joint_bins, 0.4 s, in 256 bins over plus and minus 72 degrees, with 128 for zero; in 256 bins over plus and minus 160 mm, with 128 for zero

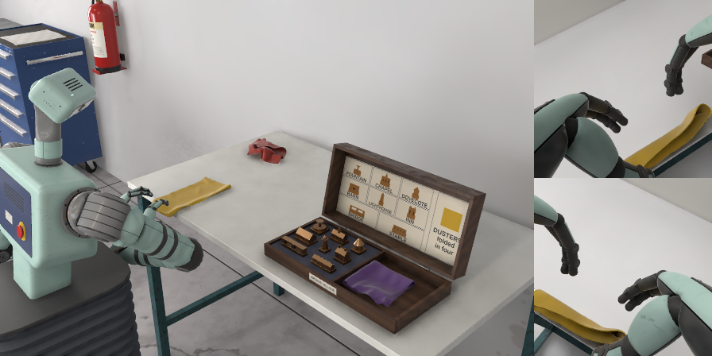R joints 60 10 -97 94 -25 -113 151, 426 124 9, 86 39 -33, 36 -1 93, 56, tips 13 5 105, 18 74 106, 3 74 106. L joints -16 12 -2 118 -38 24 48, 425 214 8, 87 -37 -34, -36 0 -93, 56, tips 13 -5 105, 18 -74 106, 3 -74 106. Torso joints 200. Base. Camera -407 -1420 953, 58 69 -43, 76 -65 -3

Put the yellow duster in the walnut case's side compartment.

128 127 130 113 119 137 133 180 128 128 128 128 128 128 128 128 128 139 123 132 113 128 139 119 183 128 128 128 128 128 128 128 128 128 128 128 128 128
